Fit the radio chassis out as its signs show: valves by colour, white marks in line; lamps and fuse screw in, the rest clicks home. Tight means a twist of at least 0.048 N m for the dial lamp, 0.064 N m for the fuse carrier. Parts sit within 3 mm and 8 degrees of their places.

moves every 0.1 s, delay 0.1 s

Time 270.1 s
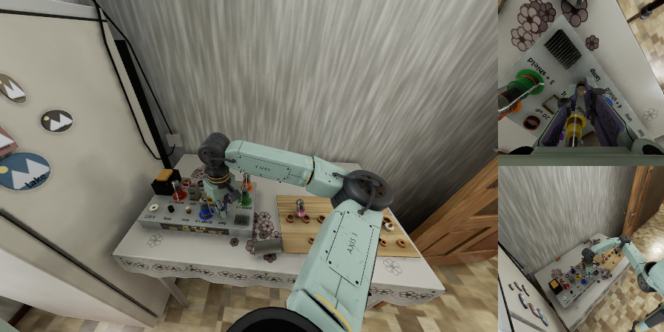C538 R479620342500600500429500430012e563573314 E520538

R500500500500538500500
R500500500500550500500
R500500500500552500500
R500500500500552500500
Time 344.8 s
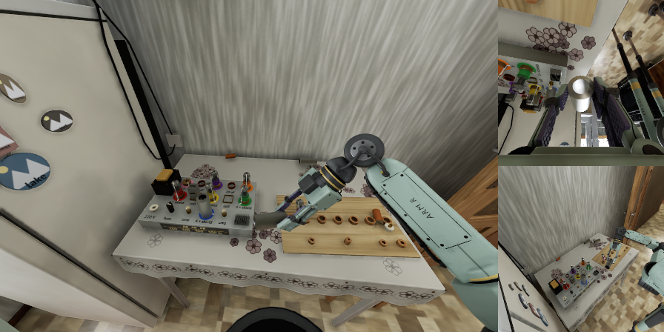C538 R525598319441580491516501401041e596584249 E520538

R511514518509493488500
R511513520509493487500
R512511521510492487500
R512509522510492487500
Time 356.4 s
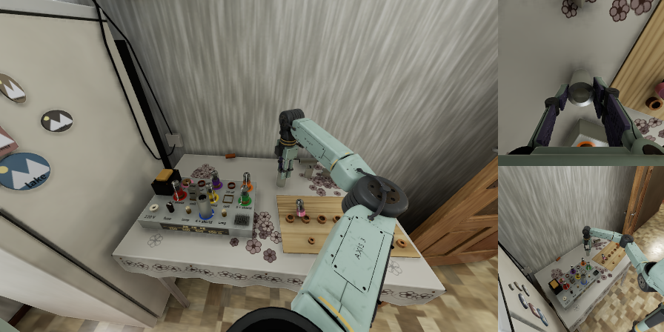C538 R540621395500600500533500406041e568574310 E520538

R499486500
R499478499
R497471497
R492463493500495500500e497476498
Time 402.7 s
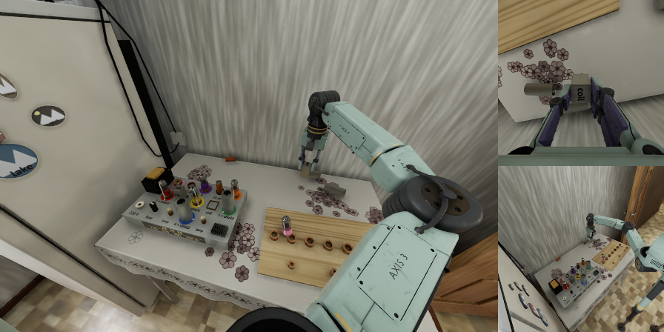C538 R558601382501600501414500552031e577560296 E520538

R455475485500515501500
R454478484500515501500
R452481484499515500500
R451484484499515500500
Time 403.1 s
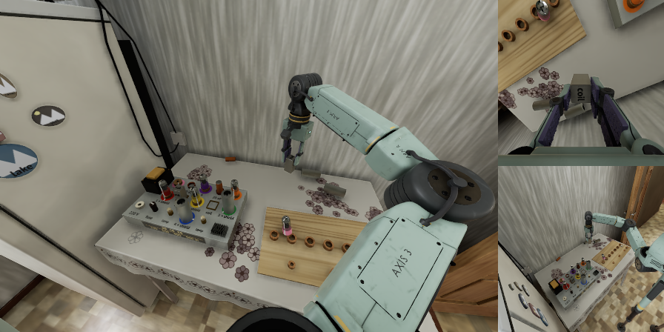C538 R538589376501600501428500570031e574552296 E520538

R451487484500515501500
R450489483500516501500
R449491483500515501500
R449493483500515501500
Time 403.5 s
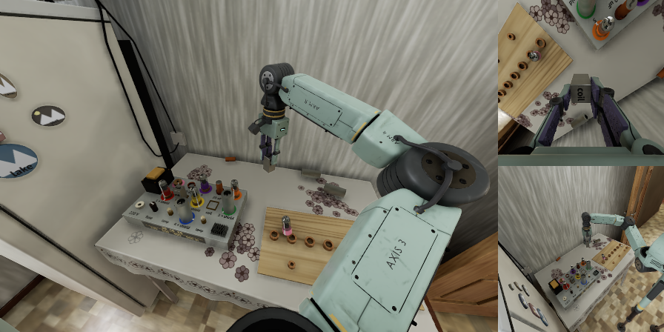C538 R517583369501600500446500584031e569545299 E520538

R449496483500515501500
R448499483500515500500e480498518
R449502483500515500500e479502520
R450506484500515501500e478498517
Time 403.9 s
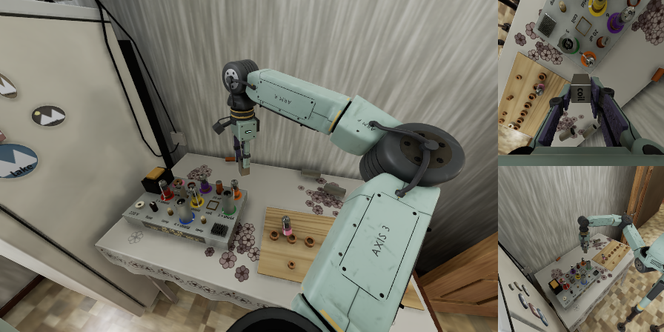C538 R494581362501600501466500594031e560541305 E520538

R451511484500516501500e478505520
R454518484500516501500e478509521
R466530489500515501500
R478540492500515501500e493518514
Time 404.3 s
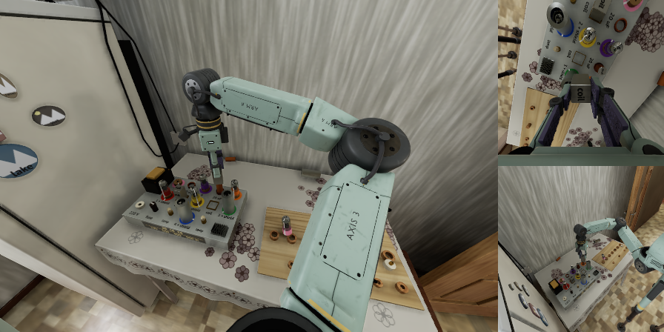C538 R472586355501600501489499599031e551542313 E520538

R489543496500515501500e500528514
R497539499500515500500e503523509
R501530500500514500500
R501521500500512500500
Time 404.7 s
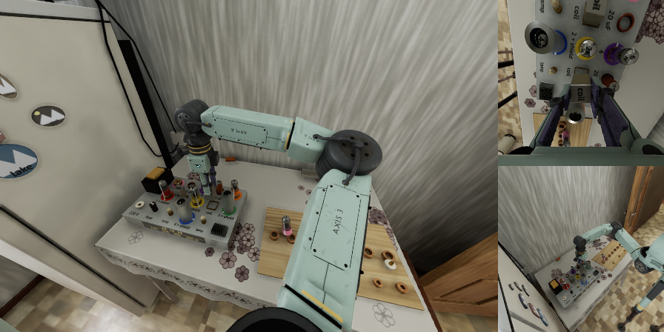C538 R466604352501600500512500599031e549551318 E520538

R501513501500509500500
R500506501500505500500
R500502500
hold
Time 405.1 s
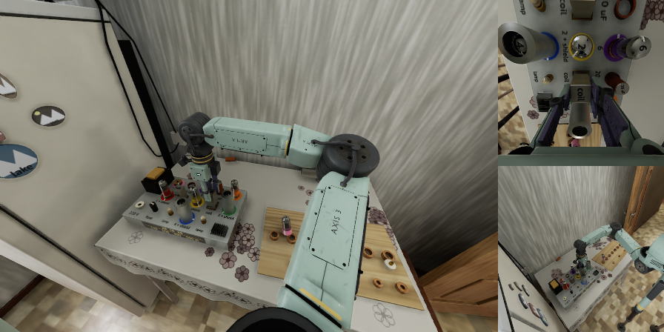C538 R466610353501600500525500597031e550553319 E520538

hold
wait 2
R500502500500501500500
R500504500
R500505500
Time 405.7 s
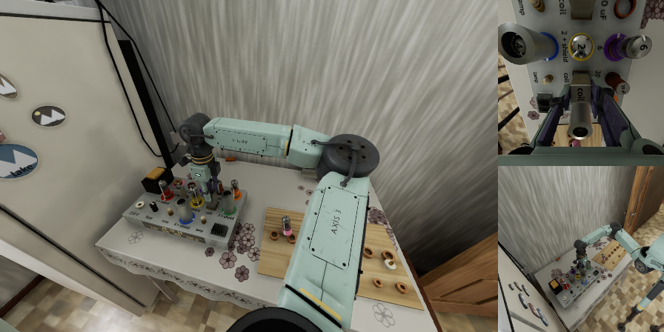C538 R466611353501600500526500596031e550553319 E520538

R500504500
R500503500
R500503500
R500505500
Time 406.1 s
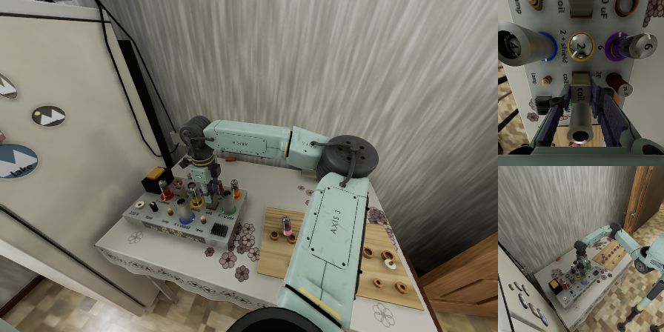C538 R466612353501600500527500596031e550554319 E520538

R500507500
hold
hold
R500503500
R499499500
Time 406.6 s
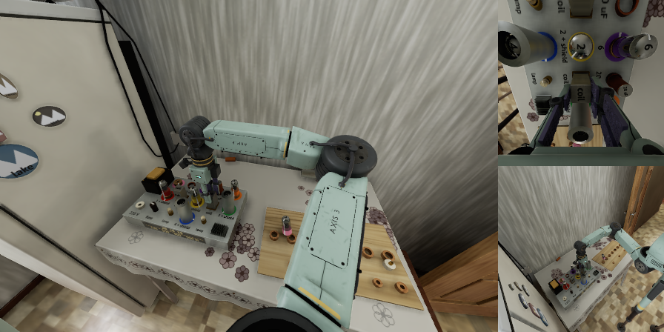C538 R466612353501600500527500596031e549554320 E520538

hold
R500500500
R500504501
R500506501
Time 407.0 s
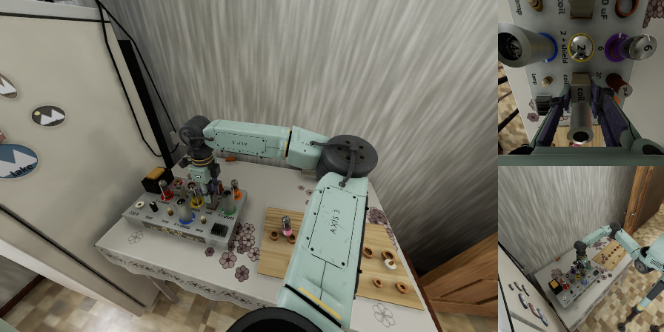C538 R466612353501600500527500596031e550554319 E520538

hold
hold
hold
R500506500
R500510500
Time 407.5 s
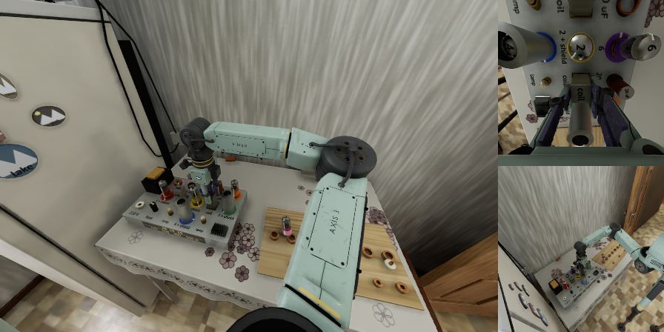C538 R466614353501600500527500596031e550554320 E520538

R500515500
R500518500
R500518501
hold
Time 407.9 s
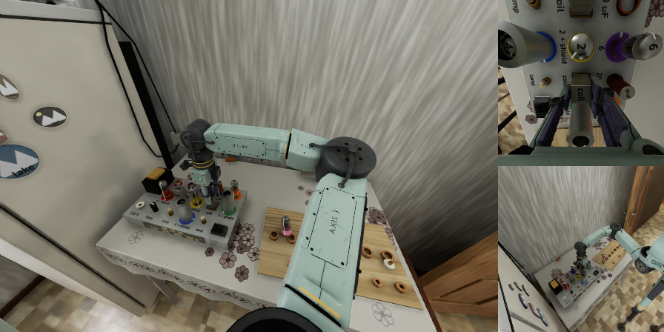C538 R466615353501600501526499596031e550555320 E520538

hold
hold
R500509501
R500502501499501500510
R500500501500501500508
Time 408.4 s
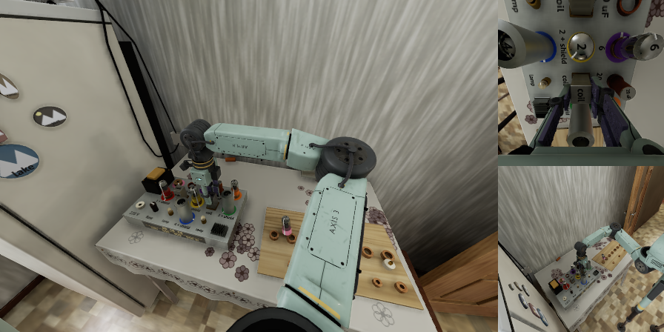C538 R466615353501600501526499596031e550555320 E520538

hold
hold
R500499499
R500494500
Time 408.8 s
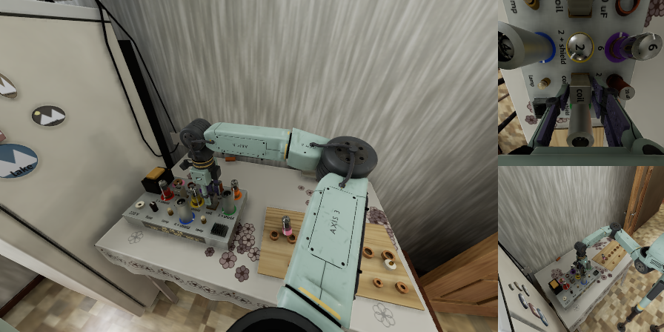C538 R466614353501600501527499596039e550554319 E520538

R500487500
R500480500
R499476500
R499474500
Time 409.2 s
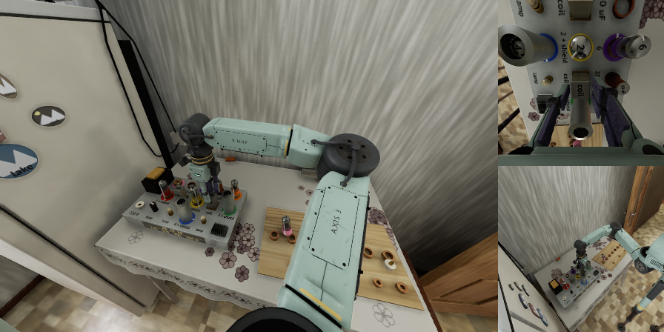C538 R466609353501600501527499596039e550552319 E520538

R500474499
R500475500
R502479501500499500500
R513490505500496501500
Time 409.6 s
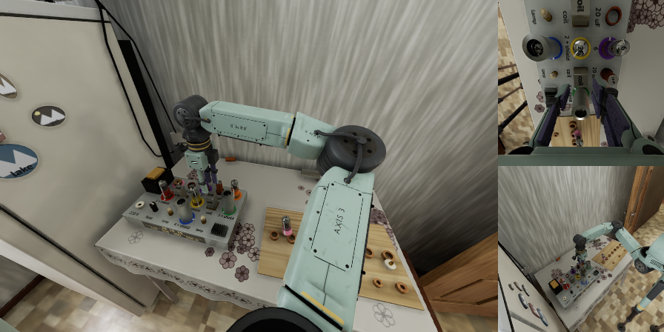C538 R466598353501600501527499596039e548547317 E520538

R527502511501494501500
R539509514501491501500
R545510514502490500500
R549510513503489500500
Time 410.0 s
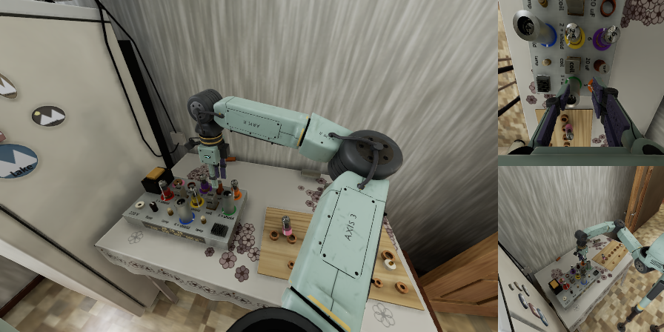C538 R476597356499600502518498598039e556549313 E520538

R548510510502489500500
R550510508502488500500
R549510505503489499500
R551510502503489499500
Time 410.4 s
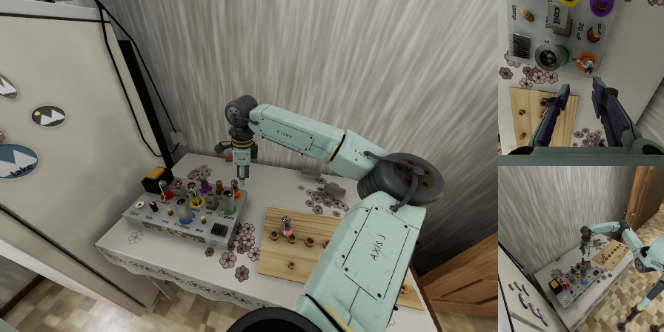C538 R498601361498600505501495600039e570556304 E520538

R551510500502488499500
R550509498502489498500
R550509496503489498500
R549509492503488498500
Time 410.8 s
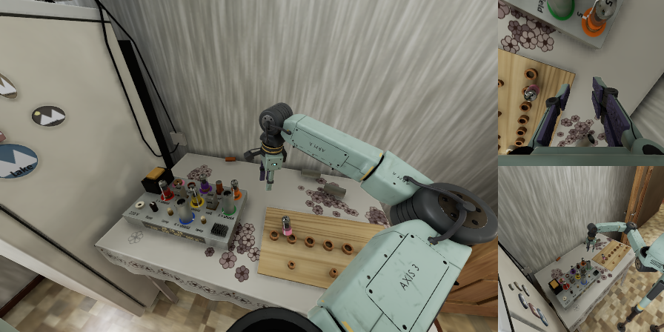C538 R520605361498600509484491598039e582563291 E520538

R549510490502488498500
R549510488502489497500
R549510485502489497500
R548509482502488497500
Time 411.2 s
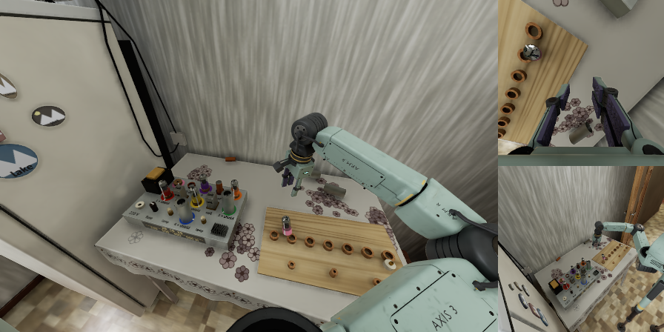C538 R542609357499599513467488594039e590569275 E520538

R546509480502488496500
R545509478502489496500e509514459
R545510475502489496500e507516457
R542509474501488496500e504513460
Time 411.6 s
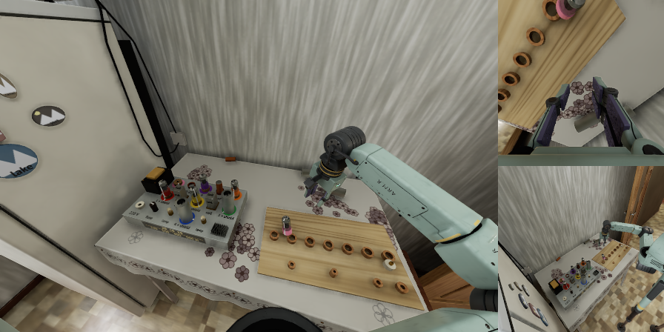C538 R562613348501599516451486586039e595575257 E520538

R541509471501488495500e502513457
R540509469501488495500
R538509467501488495500
R536510465501489495500
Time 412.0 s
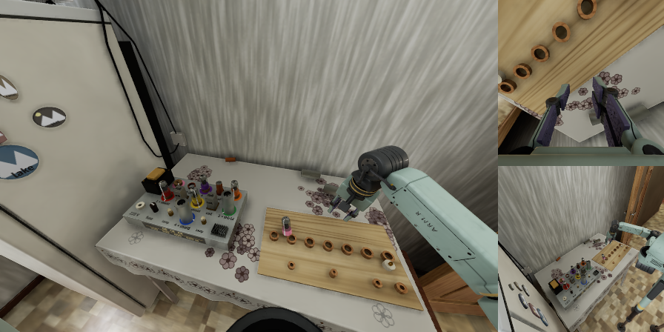C538 R581618335505598519435488575039e596582238 E520538

R535509463501489495500
R533508461500488494500
R530508460499488494500
R526508463499489495500
